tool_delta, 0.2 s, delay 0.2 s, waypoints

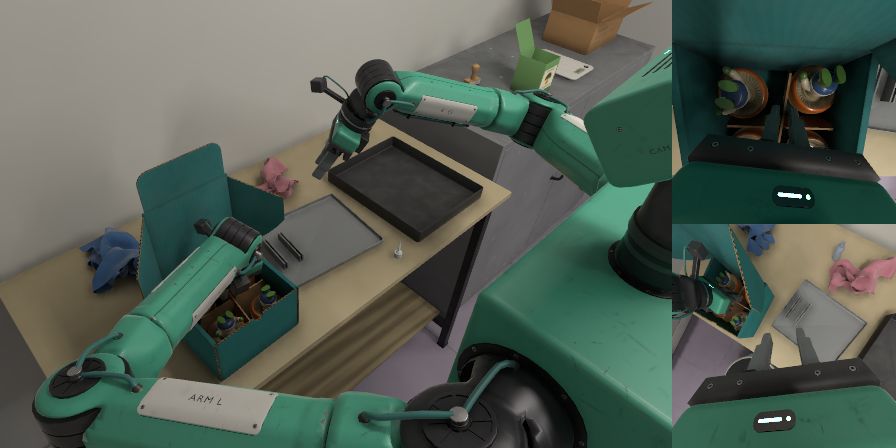R -5 597 823, -47 88 3, 11 3 99, 35. L -188 817 675, -19 95 26, 80 0 60, 14. Base. Camera 906, 3 68 74, 100 -4 0

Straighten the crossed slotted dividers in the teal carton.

R500500500500499500500 L498499505500501501500 B500500500
